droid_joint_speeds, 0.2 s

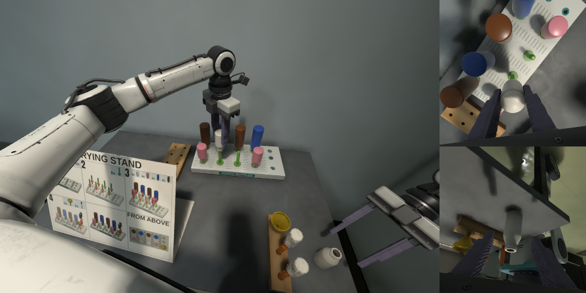R joints 54 55 -62 82 -67 100 -107, 370 -248 89, -48 52 -71, -74 -68 0, 68. L joints 84 27 -74 72 81 -100 12, 564 179 178, 0 0 -100, -51 -86 0, 39. Torso joints 386. Base. Head 20 44. Camera 147 28 559, 67 25 -70, 34 -94 0

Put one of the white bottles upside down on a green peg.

[-0.28, 0.00, -0.07, 0.29, -0.10, -0.37, 0.08, 0.47, -0.35, 0.03, -0.08, 0.03, -0.20, 0.33, -0.02, 0.77, 0.000, 0.000, 0.000, 0.00, 0.00, 0.00]
